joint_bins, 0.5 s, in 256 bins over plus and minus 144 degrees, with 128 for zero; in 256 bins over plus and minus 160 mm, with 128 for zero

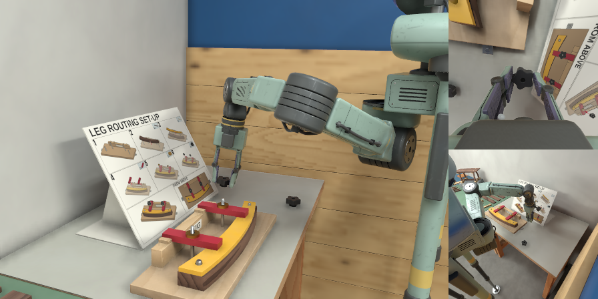R joints -80 109 81 124 -104 -83 -156, 627 108 85, 12 5 -99, 93 34 13, 39. Torso joints 617. Base. Camera 58 1019 424, 52 -82 -23, -84 -54 2

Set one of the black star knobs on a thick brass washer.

112 127 120 132 128 127 131 63 128 128 128 128
